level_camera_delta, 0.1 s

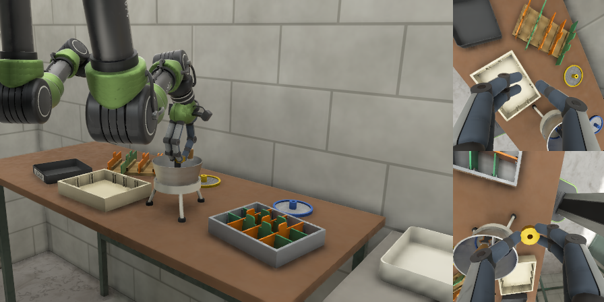R -113 292 1077, -7 99 -12, -47 -14 -87, 20, tips 0 -18 145, 12 18 146, -12 20 146. L -366 243 1363, 7 92 37, 95 -18 26, 22, tips 0 20 145, 12 -19 146, -12 -19 146. Base. Camera 497, 1 25 97, 100 -3 0

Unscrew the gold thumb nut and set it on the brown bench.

R503562479500510499485t500516494i500487495m500485495 L500500501500500500499t500500500i500500500m500500500 B500500500
